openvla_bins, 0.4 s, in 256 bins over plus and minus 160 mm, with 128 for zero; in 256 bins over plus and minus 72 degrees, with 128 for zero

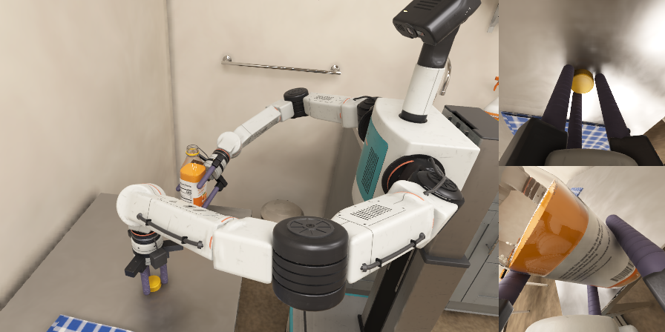R -173 87 1039, -42 66 -62, -91 -26 33, 100. L -241 289 824, -6 86 51, 97 -8 24, 40. Camera 697, 6 -86 -51

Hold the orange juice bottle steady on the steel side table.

128 128 128 128 128 128 207 130 83 109 130 118 135 69
